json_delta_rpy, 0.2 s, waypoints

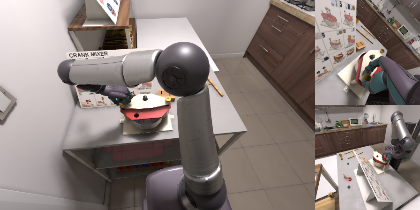R 427 261 157, 0 0 -100, 23 -97 0, 18, tips 15 29 124, 24 59 125, 8 64 125, -10 43 56, -22 42 51. Base. Camera 18 147 634, 62 -7 -78, -11 -99 0

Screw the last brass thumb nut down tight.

{"arm": {"position": {"x": -0.1, "y": 0.2, "z": 0.2}, "rotation": {"roll": -0.2, "pitch": 0.1, "yaw": 1.0}, "grip": 0.03, "thumb": {"thumb_x": 9.6, "thumb_y": 30.6, "thumb_z": -12.0}, "index": {"index_x": -2.9, "index_y": -13.6, "index_z": -5.6}, "middle": {"middle_x": -1.9, "middle_y": -15.9, "middle_z": -7.1}, "ring": {"ring_x": -0.2, "ring_y": 0.3, "ring_z": -0.3}, "little": {"little_x": 0.4, "little_y": 0.0, "little_z": 0.0}}, "base": {"forward": 0.1, "left": -0.2, "turn_left": 0.0}}
